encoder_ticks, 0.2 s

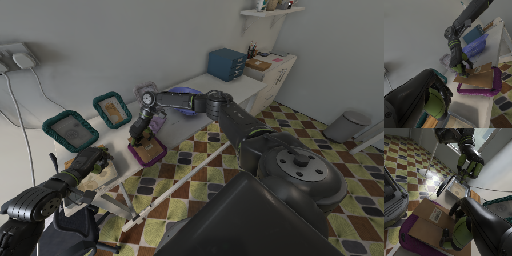R joints 74 31 -82 66 115 -71 -67, 521 -105 62, -9 2 -100, -10 99 2, 20, tips 16 22 107, 17 69 108, 6 45 62, -10 43 56, -22 42 51. L joints 29 35 -40 116 43 -44 6, 494 41 115, 34 -36 -87, -60 62 -50, 0, tips 21 -44 81, 17 -47 124, 6 -44 74, -10 -40 67, -22 -39 60. Torso joints 398. Base. Camera 86 -50 577, 53 -43 -73, -63 -78 0
2886,2396,1115,2804,3353,1243,1282,20,16,22,107,17,69,108,6,45,62,-10,43,56,-22,42,51,2378,2450,1597,3365,2532,1548,2118,0,21,-44,81,17,-47,124,6,-44,74,-10,-40,67,-22,-39,60,398,0,0,2048

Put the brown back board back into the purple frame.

2875,2387,1117,2779,3348,1245,1262,5,16,27,105,18,62,105,6,45,62,-10,43,56,-22,42,52,2377,2447,1596,3363,2530,1549,2117,0,21,-44,81,17,-48,125,7,-44,75,-10,-40,67,-22,-39,60,398,0,0,2048
